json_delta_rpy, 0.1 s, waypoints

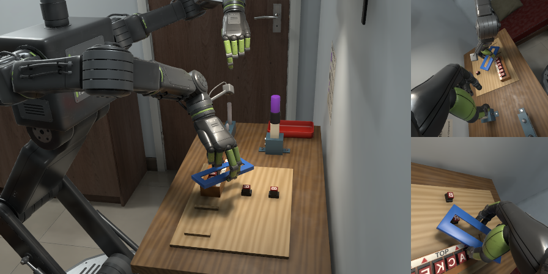R 491 -45 88, -1 -1 -100, 83 -55 0, 54, tips 15 11 124, 24 80 125, 6 80 125, -10 41 57, -22 41 52. L 426 218 283, 0 1 -100, -34 94 1, 20, tips 15 -22 124, 15 -71 125, 7 -43 74, -10 -40 66, -21 -39 60. Base. Camera 807 -883 625, -35 82 -44, 93 37 -5

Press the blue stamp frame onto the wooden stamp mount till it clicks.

{"right": {"position": {"x": -11.3, "y": 16.3, "z": 0.3}, "rotation": {"roll": 0.3, "pitch": -0.1, "yaw": 11.6}, "grip": 0.41, "thumb": {"thumb_x": 1.1, "thumb_y": 21.4, "thumb_z": -3.0}, "index": {"index_x": -0.8, "index_y": -10.9, "index_z": -1.1}, "middle": {"middle_x": -0.3, "middle_y": -10.8, "middle_z": -2.1}, "ring": {"ring_x": 0.1, "ring_y": -0.1, "ring_z": -0.2}, "little": {"little_x": 0.1, "little_y": 0.7, "little_z": -1.3}}, "left": {"position": {"x": 0.0, "y": -0.4, "z": 0.1}, "grip": 0.19, "thumb": {"thumb_x": 0.3, "thumb_y": 0.9, "thumb_z": 0.3}, "index": {"index_x": -0.1, "index_y": 0.2, "index_z": 0.0}, "middle": {"middle_x": 0.0, "middle_y": -0.2, "middle_z": -0.2}, "ring": {"ring_x": -0.1, "ring_y": -0.3, "ring_z": -0.5}, "little": {"little_x": -0.5, "little_y": -0.1, "little_z": -0.6}}, "base": {"forward": -0.8, "left": -0.3, "turn_left": 0.0}}
